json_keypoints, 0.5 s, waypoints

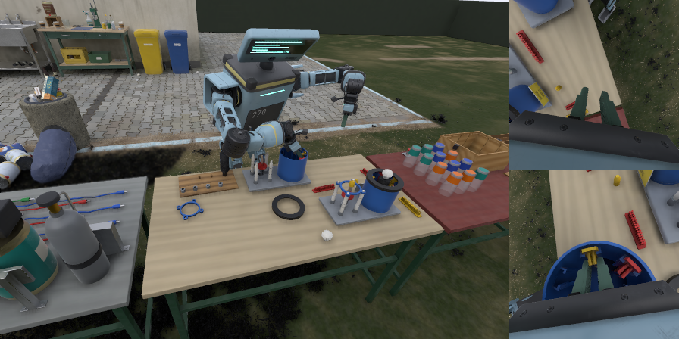R 363 35 139, 24 51 -82, 91 -42 0, 13. L 408 313 271, 0 0 -100, -51 86 0, 23. Base. Camera 1024 -860 833, -61 53 -59, 63 78 4
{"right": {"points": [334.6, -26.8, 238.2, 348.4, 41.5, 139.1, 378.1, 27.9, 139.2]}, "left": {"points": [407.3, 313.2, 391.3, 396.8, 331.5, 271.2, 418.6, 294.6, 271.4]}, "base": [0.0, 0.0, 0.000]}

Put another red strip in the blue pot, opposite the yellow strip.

{"right": {"points": [334.8, -26.8, 252.6, 344.0, 43.6, 153.6, 382.8, 25.9, 153.7]}, "left": {"points": [410.0, 316.9, 383.2, 399.7, 336.8, 262.5, 429.8, 294.6, 264.1]}}
